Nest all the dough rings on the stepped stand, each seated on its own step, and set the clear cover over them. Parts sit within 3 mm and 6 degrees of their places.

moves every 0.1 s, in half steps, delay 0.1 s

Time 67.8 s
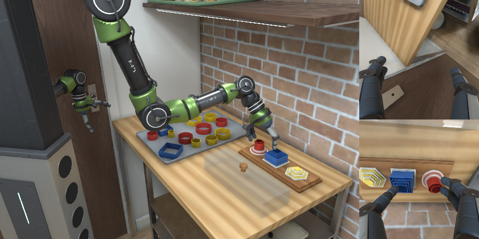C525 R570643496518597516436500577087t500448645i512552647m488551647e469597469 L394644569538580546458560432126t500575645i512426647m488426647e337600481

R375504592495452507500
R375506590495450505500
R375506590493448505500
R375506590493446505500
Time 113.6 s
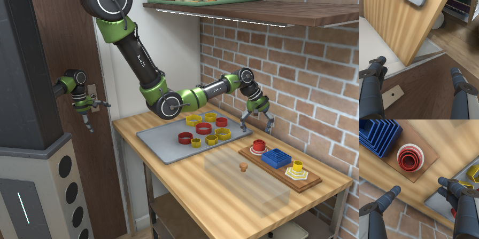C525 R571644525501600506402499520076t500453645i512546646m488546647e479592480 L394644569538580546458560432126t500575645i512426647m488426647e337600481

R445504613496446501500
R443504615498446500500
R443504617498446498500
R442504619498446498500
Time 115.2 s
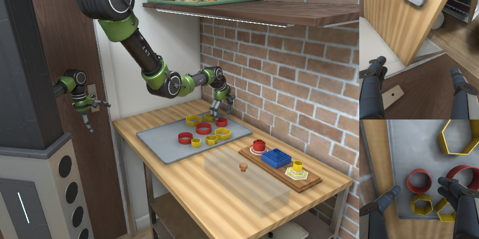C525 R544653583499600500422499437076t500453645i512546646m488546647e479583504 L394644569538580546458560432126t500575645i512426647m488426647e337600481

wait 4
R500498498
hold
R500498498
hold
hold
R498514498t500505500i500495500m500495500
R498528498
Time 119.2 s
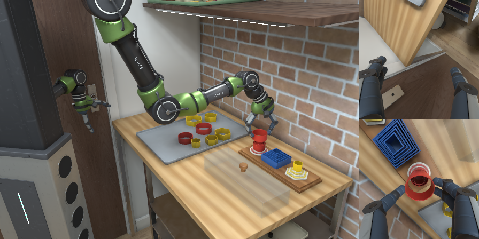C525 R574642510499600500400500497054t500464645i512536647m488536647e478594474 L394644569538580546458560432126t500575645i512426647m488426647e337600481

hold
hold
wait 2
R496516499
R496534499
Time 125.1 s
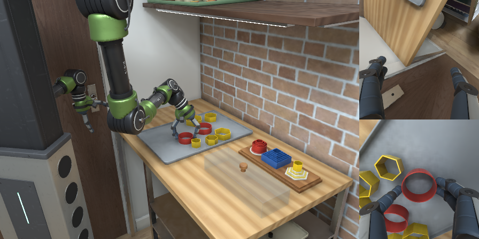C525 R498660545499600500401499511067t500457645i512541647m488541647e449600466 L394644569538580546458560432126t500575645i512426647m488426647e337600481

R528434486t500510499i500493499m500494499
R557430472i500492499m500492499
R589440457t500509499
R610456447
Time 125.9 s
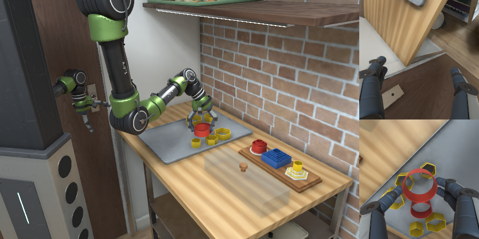C525 R519647535499600500401499511064t500459645i512541646m488541646e452600467 L394644569538580546458560432126t500575645i512426647m488426647e337600481

R629480438
R629478438
R627478438
R627478438
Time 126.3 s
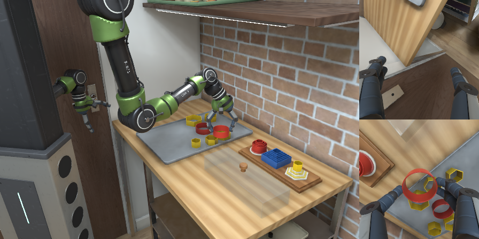C525 R539644526499600500401499511064t500459645i512541646m488541646e458599471 L394644569538580546458560432126t500575645i512426647m488426647e337600481

R627478438
R625480438
R615488444
R602496450
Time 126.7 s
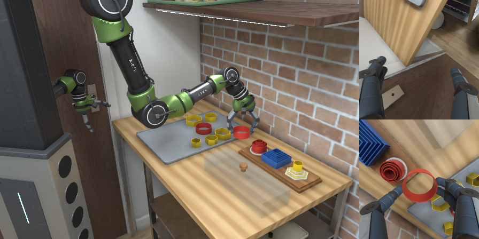C525 R559641517499600500401499511064t500459645i512541646m488541646e469596474 L394644569538580546458560432126t500575645i512426647m488426647e337600481

R574506464
R547514475
R520514487
hold
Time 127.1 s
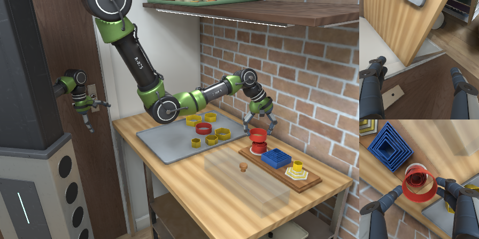C525 R573642510499600500401499511064t500459645i512541646m488541646e478593475 L394644569538580546458560432126t500575645i512426647m488426647e337600481

hold
hold
hold
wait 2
R500510500
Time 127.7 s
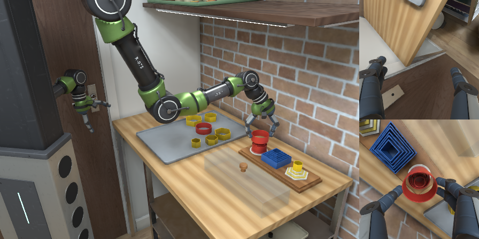C525 R574643510499600500401499511064t500459645i512541646m488541646e479593475 L394644569538580546458560432126t500575645i512426647m488426647e337600481

R500524500
R500542500498500500500
R498552498
R498552498
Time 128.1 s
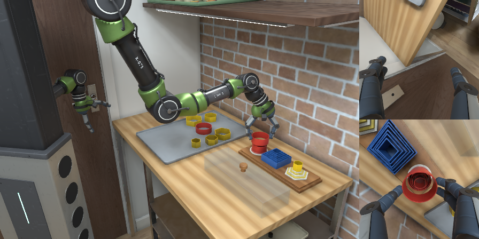C525 R574646510499600499401499511064t500459645i512541646m488541646e479593475 L394644569538580546458560432126t500575645i512426647m488426647e337600481

R498544498
R498532498
R498522498
hold
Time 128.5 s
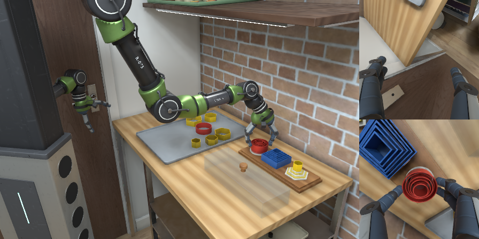C525 R574654510499600499401499511064t500459645i512541646m488541646e479593476 L394644569538580546458560432126t500575645i512426647m488426647e337600481

R498506498
hold
hold
hold
hold
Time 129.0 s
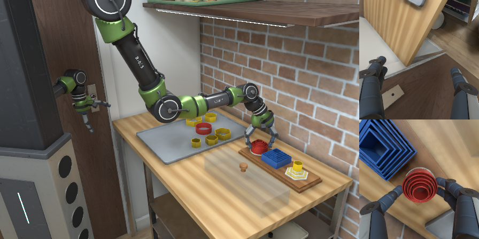C525 R574655510499600499401499511066t500459645i512541646m488541647e479593476 L394644569538580546458560432126t500575645i512426647m488426647e337600481

hold
R498498500t500504500i500496500m500496500
R498496500t500499500i500499500m500499500
Rt500498500i500502500m500502500
R498490498t500498500i500503500m500503500
R498468498t500497500i500504500m500504500
R492444501t500495500i500504500m500504500
R461428509500498500500t500496500
R426430522500496500500
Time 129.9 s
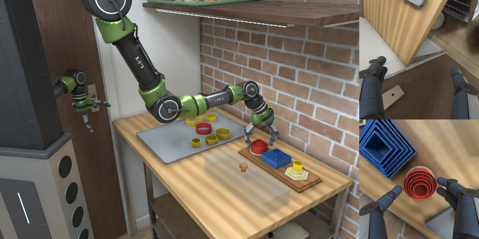C525 R574652510499600499401499511073t500455645i512545646m488545647e479593476 L394644569538580546458560432126t500575645i512426647m488426647e337600481

R390452533502494500500
R369478542502494500500
R355498546500494500500
R351508547500492500500
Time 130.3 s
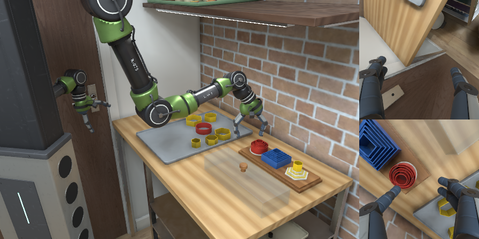C525 R561644515500600499400500508076t500453645i512546646m488546647e469597473 L394644569538580546458560432126t500575645i512426647m488426647e337600481

R351512547500492500500
R351514547502492502500
R351514547502492502500
R351516547
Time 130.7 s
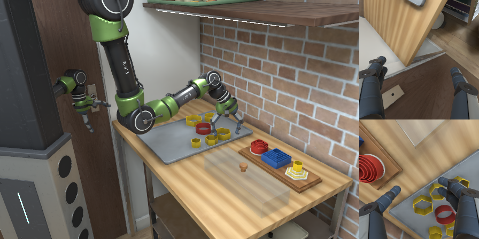C525 R538645522500600499400500504076t500453645i512546646m488546647e455600468 L394644569538580546458560432126t500575645i512426647m488426647e337600481

R363522543500494500500
R378528539500494500500
R411532526
R444534518
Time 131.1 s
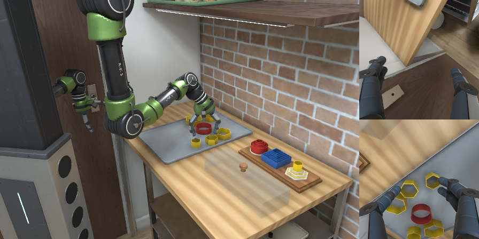C525 R516649530501600499400501501076t500453645i512546646m488546646e447600461 L394644569538580546458560432126t500575645i512426647m488426647e337600481

R471526508
hold
hold
hold
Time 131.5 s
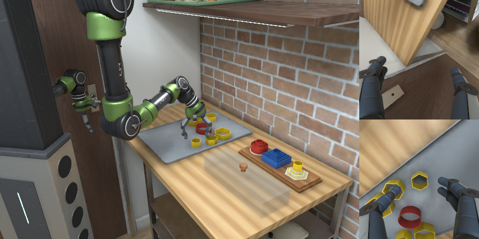C525 R509653532500600499400500500076t500453645i512546646m488546647e446600459 L394644569538580546458560432126t500575645i512426647m488426647e337600481

hold
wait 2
R500502498t500505500i500495500m500495500
R500504498
R500508498t500505500i500495500m500495500
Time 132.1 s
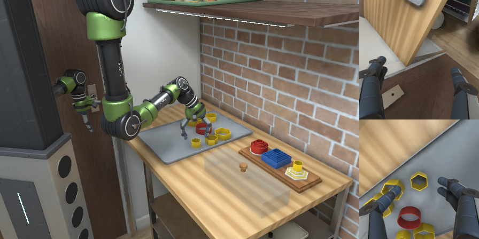C525 R509654532500600500400500500073t500455645i512544646m488544647e446600459 L394644569538580546458560432126t500575645i512426647m488426647e337600481

R500510498t500505500i500495500m500495500
R498512498t500505500i500495500m500495500
R498516498t500505500i500495500m500495500
R498520498t500505500i500495500m500495500
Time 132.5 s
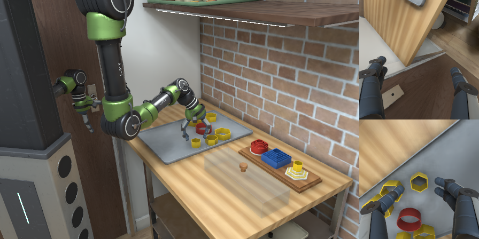C525 R509655532500600500400500500061t500461645i512539646m488539647e446600459 L394644569538580546458560432126t500575645i512426647m488426647e337600481

R500524498t500505500i500495500m500495500
R500522498t500505500i500495500m500495500
R500520498t500505500i500495500m500495500
Rt500505500i500495500m500495500
